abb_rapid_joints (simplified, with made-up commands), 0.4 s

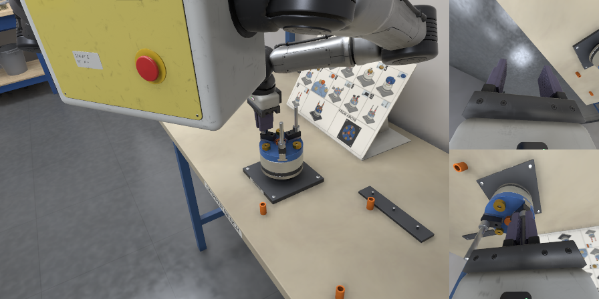R joints 63 20 -104 110 58 -79 -42, 354 -20 170, 0 -1 -100, 67 74 0, 9. L joints 44 60 -74 128 58 -84 65, 348 261 229, 0 0 -100, -1 -100 0, 60. Torso joints 597. Base. Camera -427 -365 698, 70 43 -58, 45 -88 -11
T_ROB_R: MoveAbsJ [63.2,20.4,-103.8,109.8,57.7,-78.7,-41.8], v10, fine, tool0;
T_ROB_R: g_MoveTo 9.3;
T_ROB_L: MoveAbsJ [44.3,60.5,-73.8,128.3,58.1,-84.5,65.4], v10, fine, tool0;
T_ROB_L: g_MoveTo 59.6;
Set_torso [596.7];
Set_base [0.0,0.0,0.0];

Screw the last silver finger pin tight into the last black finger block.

T_ROB_R: MoveAbsJ [54.4,21.9,-93.7,109.9,53.0,-86.0,3.4], v150, fine, tool0;
T_ROB_R: g_MoveTo 0.3;
Set_base [0.1,0.1,0.0];
